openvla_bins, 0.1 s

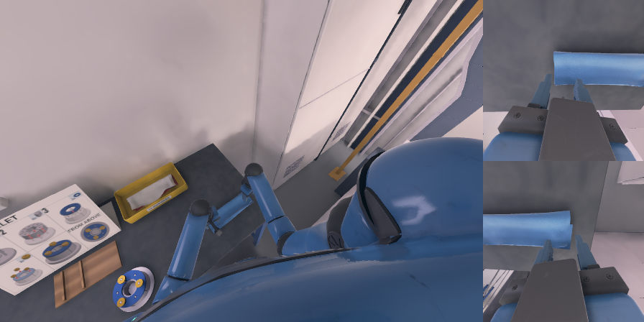R 36 180 917, -7 61 79, 67 -56 49, 46. L -141 295 833, 5 53 85, 86 -45 24, 45. Base. Camera 906, 0 -58 -81

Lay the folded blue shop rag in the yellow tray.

127 128 131 126 133 134 126 127 128 132 126 124 120 123 128 128 128
